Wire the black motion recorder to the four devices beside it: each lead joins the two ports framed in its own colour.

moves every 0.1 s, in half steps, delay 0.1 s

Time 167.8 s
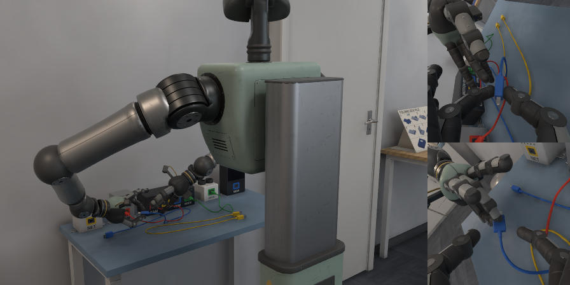C511 R442624628423550460490553584046t500467645i523601630m500531646r477603629e571581647 L431630620570534563506585447006t500513644i523423646m500489646r477414642e400557512

hold
R500500498t500502500i500501499m500498500 Lr500500499
R496508496492498501500t500505500m500495500 L502498500i500499500r500503501
R490518493486496503500t500508500m500492500 Lr500504502
R487520491486496503500t500511500m500490500 Lr500506503
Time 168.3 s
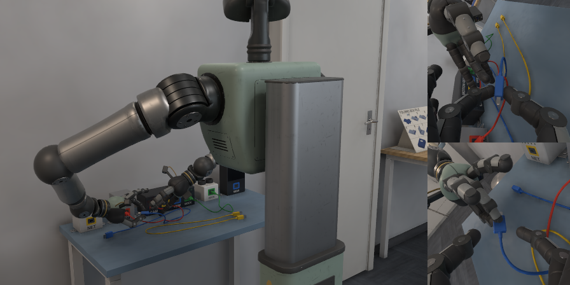C511 R441625627423548457489556582041t500469645i523601631m500528646r477603629e569582646 L431630620570534563506584447006t500513644i523422645m500489646r477415642e400557512

R487520487490498503500t500512500m500488500
R489514487494500502500t500512500m500488500
R495508492t500504499m500494498r500499501 Lr500503501
R498502496t500517493i500499500m500476489r500495504
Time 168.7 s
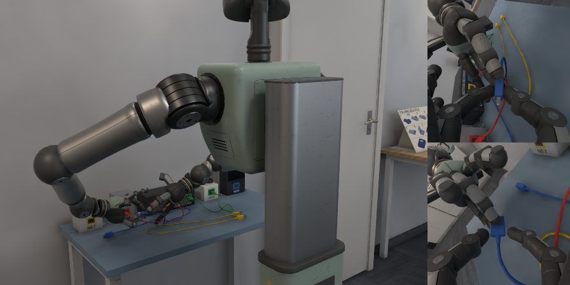C511 R437629625423543453487562578017t500481645i523601631m500516647r477603629e566583644 L430630620570534563506584447006t500513644i523422645m500489646r477420644e400557512

R502500498t500529484i500497503m500458472r500494505
Rt500538476i500494505m500450459r500494505
Ri500494504r500494505
Ri500494505r500494505
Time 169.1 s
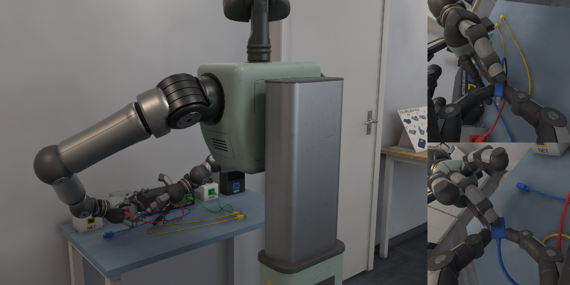C511 R437630625423544453487561578012t500483644i523596635m500514645r477597634e565583644 L430630620570534563506584447006t500513644i523422645m500489646r477422645e400557513

Ri500495504r500493505
Ri500493504r500493504
Ri500496503r500493504
Ri500499501r500493504
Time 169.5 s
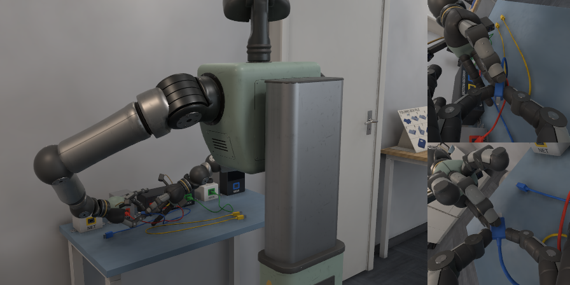C511 R437630625423544453487561578012t500484643i523587641m500514645r477589640e565583644 L430630620570534563506584447006t500513644i523422645m500489646r477422645e400557513

Rr500493504
hold
Rr500495502
hold
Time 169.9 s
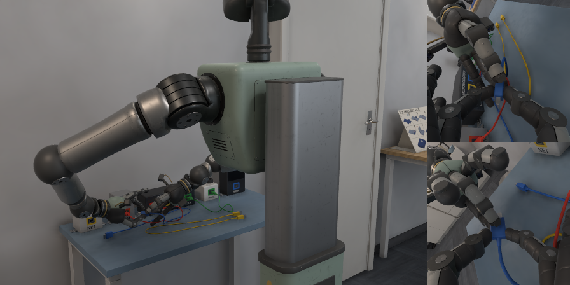C511 R437630625423544453487561578012t500484643i523587641m500514645r477581644e565583644 L430630620570534563506584447006t500513644i523422645m500489646r477422645e400557513

Rr500497501 Lt500497499m500505498
Lt500499500m500501500
Lt500501500m500499500
hold
Lt500501500m500499500
Lt500501500
Lt500505500m500496500
Lt500509500i500489494m500491500r500489494
Lt500512500i500486492m500488500r500483491
